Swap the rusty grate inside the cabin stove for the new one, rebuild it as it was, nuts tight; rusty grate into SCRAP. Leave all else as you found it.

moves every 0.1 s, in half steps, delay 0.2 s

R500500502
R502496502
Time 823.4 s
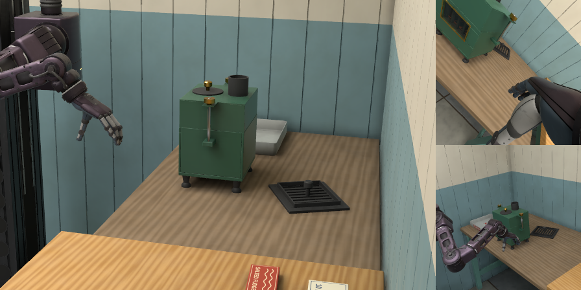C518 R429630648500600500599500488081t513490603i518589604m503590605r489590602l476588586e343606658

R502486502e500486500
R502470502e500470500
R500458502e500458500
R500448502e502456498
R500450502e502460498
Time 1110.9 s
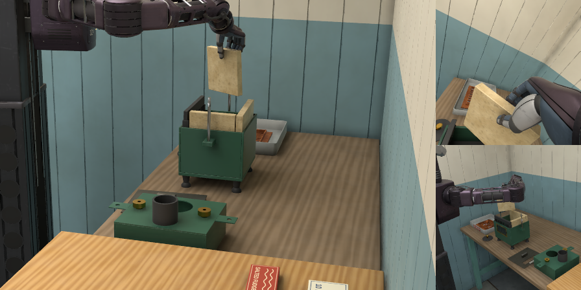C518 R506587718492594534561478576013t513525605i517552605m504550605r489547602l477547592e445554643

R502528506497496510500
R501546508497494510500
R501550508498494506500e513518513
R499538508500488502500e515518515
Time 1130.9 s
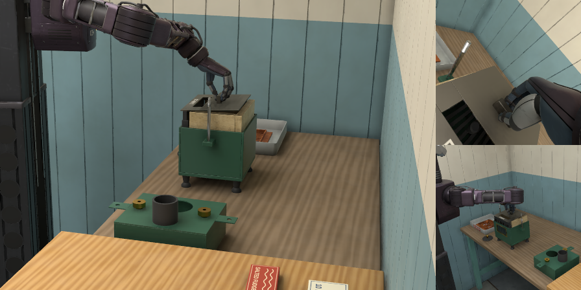C518 R503616709510599496599490503006t513530604i518550606m504547605r490543602l477544592e450560648

R500500502502498506500
R500498502502498506500
R502498502500500506500
R504498502500500504500
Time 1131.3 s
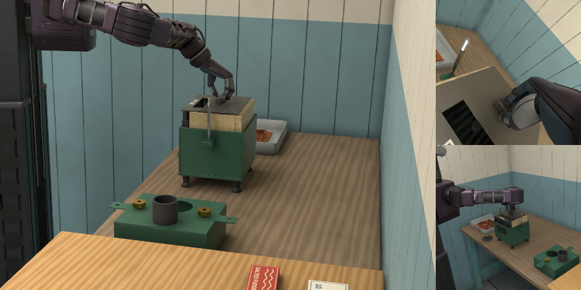C518 R504617708505600497600495503006t513530604i518550606m504547605r490543602l477544592e450560648

R506498500500500502500e504494504
Re502492502
hold
hold
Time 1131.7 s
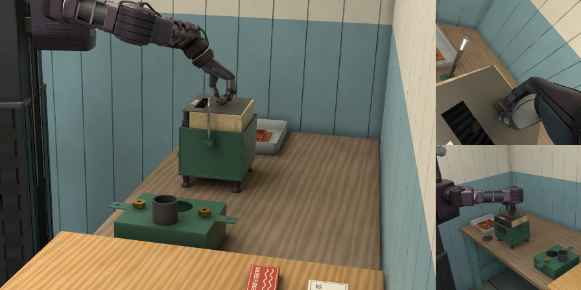C518 R505618708502600497600498503006t513530604i518550606m504547605r490544602l477544592e451559649

hold
R500502502t499521491i499488495m500494497r500497498
Rt499500500i500499500m500499500r500499500
R498500502t500498500i500502500m500502500r500502500l500502500
Rt500497500i500504500m500504500r500504500l500505500
Rt499491500i500510500m500511500r499514500l500514500
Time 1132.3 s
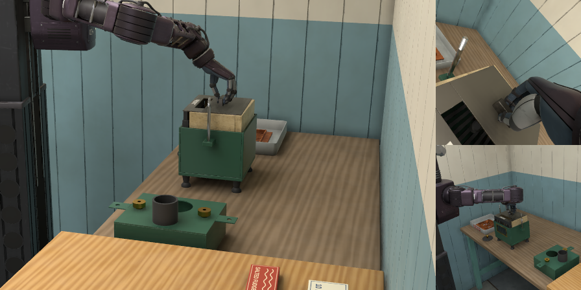C518 R505618708503600497600498503007t513529604i518550606m503547605r489544602l477544592e451559649

Rt499489499i500511499m500511500r500513500l500512500
Rt500493500i500506500r500511500
Rt500498500i500501500l500506500
hold
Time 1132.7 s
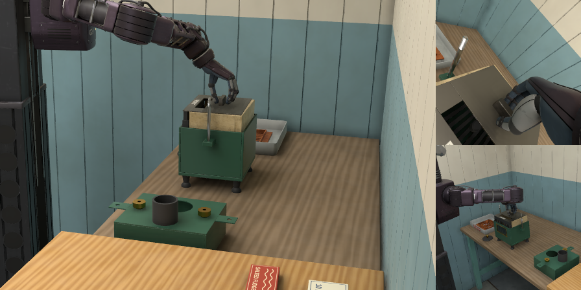C518 R505618708502600497600498503025t512520604i518559606m503557605r489555602l477556592e451559649

Rt500501500
R498492502
R498478502
R500466502
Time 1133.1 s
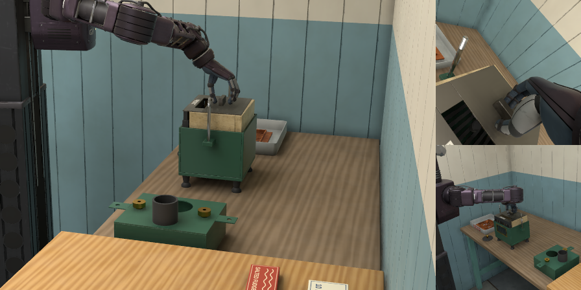C518 R505618708502600497600498503029t513518604i518560606m503560605r489560602l477561592e451559649

R498466502
R498474502
hold
hold
